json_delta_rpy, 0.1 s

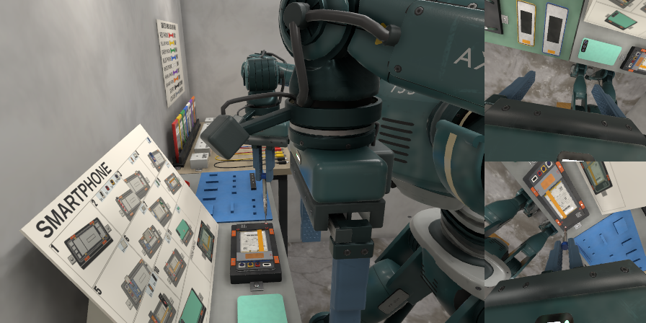R 327 -95 970, 0 0 -100, 92 -39 0, 13. L 301 315 1051, 0 0 -100, 0 -100 0, 110. Base. Camera 368 562 1248, 1 -94 -35, -100 1 -5

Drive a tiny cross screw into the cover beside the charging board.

{"right": {"position": {"x": -0.1, "y": -0.3, "z": -0.5}, "grip": 0.00}}
